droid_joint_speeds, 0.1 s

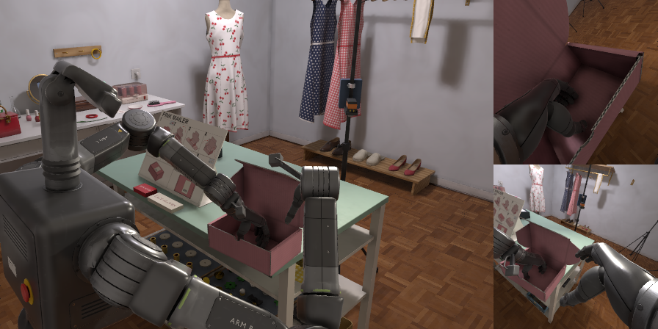R joints 54 45 -15 114 74 -81 31, 501 -190 1047, 8 49 -87, 93 28 25, 93, tips 15 -7 124, 21 100 125, 4 103 125, -12 103 122, -28 102 103. L joints 107 17 -121 95 62 -47 77, 540 12 819, -5 2 -100, -95 30 5, 48, tips 15 -16 124, 21 -81 125, 4 -75 125, -12 -78 122, -27 -80 109. Torso joints 228. Base. Camera -204 -765 1516, 63 68 -37, 73 -68 0

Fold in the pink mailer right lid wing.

[-0.12, -0.26, -0.01, -0.77, 0.20, 0.22, -0.25, 0.12, 0.000, 0.000, 0.000, 0.000, 0.000, 0.000, 0.000, 0.000, 0.000, 0.000, 0.000, 0.000, 0.000, 0.000, 0.000, 0.00, 0.00, 0.00, 0.00, 0.00, 0.00, 0.00, 0.53, 0.000, 0.000, 0.000, 0.000, 0.009, -0.001, -0.007, -0.012, -0.004, 0.000, 0.000, 0.000, 0.000, 0.000, 0.000, 0.000, 0.000, 0.000, 0.00]
